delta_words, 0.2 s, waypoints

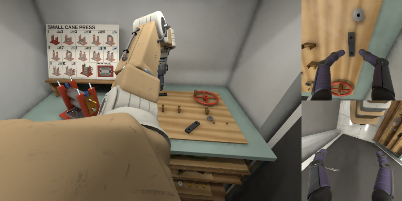R 348 181 -249, 0 100 0, -17 0 99, 126, tips 0 -74 146, 0 74 147. L 57 405 694, 0 100 0, -10 0 99, 36, tips 0 27 146, 0 -26 147. Base. Head 80 36. Camera 479, 0 59 81, 100 0 0

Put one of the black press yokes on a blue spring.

R right 0 tipaway 0 L left 1 down 30 ccw 1 close 1t500499500i500500500 B500500500
